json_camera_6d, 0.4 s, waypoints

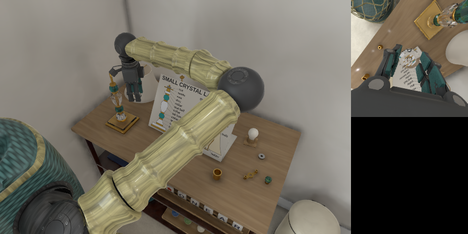R -172 -101 1059, 3 71 71, 4 -71 70, 46. Base. Camera 943, -3 -70 -71
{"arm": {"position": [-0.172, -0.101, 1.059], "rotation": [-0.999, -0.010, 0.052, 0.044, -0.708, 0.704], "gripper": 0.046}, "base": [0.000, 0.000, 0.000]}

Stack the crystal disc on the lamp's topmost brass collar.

{"arm": {"position": [-0.276, -0.216, 1.061], "rotation": [-0.976, -0.129, 0.173, 0.213, -0.699, 0.683], "gripper": 0.036}, "base": [0.000, 0.000, 0.000]}
